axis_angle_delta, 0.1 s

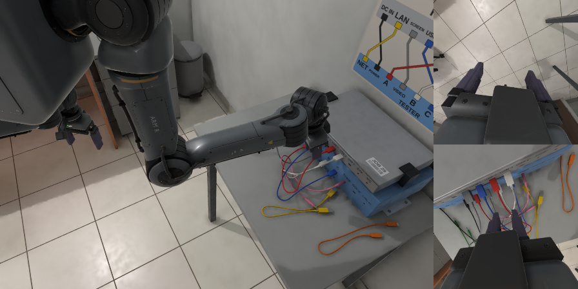R 244 -619 930, 14 -29 -94, -90 -43 0, 27. L 220 120 820, 0 0 -100, 0 -100 0, 94. Base. Camera -342 -443 1604, 63 12 -77, 19 -98 1

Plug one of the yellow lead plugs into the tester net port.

right position: -4.8 0.2 -0.2; rotation: 0.02 0.08 -1.00 6.0
left position: 0.0 0.0 0.0; rotation: -0.32 -0.87 -0.38 0.1
base: 0.0 0.0 0.0
